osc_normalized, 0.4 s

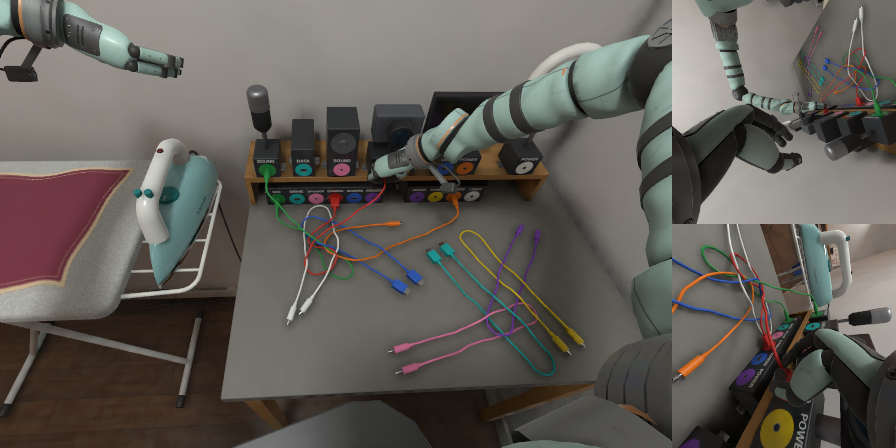R 570 -306 109, 41 -13 -90, 27 96 -2, 0, tips 15 29 90, 16 43 92, 6 37 53. L 638 46 380, 53 -66 -53, 78 63 0, 20, tips 13 -23 105, 18 -55 105, 4 -56 105. Base. Head -19 46. Camera 121 -27 609, 57 -22 -79, -32 -95 3

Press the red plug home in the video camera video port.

[-0.010, 0.002, 0.004, 0.000, 0.000, 0.000, 1.00, -0.003, -0.032, 0.008, -0.007, 0.054, 0.011, 0.000, -0.004, 0.025, -0.001, -0.002, 0.002, 0.000, 0.000, 0.000, 0.50, 0.000, 0.000, 0.000, 0.000, 0.000, 0.000, 0.000, 0.000, 0.000, 0.000, 0.000, 0.000, 0.000, 0.000]
